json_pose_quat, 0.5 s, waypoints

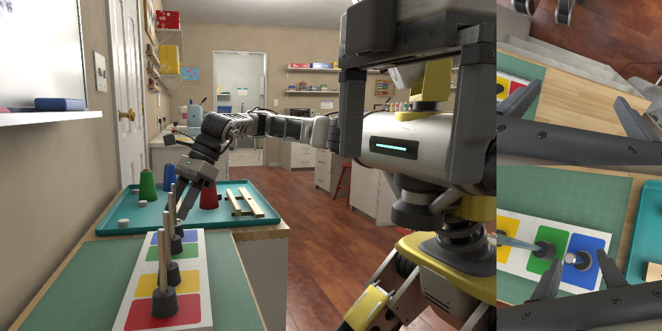R 482 -220 84, 49 16 -86, 31 -95 0, 52. L 340 253 269, 0 0 -100, 0 100 0, 110. Base. Camera 535 459 304, -30 -94 -18, -95 31 0
{"right": {"position": [0.482, -0.220, 0.084], "rotation": [0.043, -0.951, -0.154, -0.265], "gripper": 0.052}, "left": {"position": [0.340, 0.253, 0.269], "rotation": [0.000, 0.000, -1.000, 0.000], "gripper": 0.110}, "base": [0.000, 0.000, 0.000]}

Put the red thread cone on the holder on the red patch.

{"right": {"position": [0.463, -0.262, 0.171], "rotation": [0.039, -0.955, -0.155, -0.251], "gripper": 0.060}}
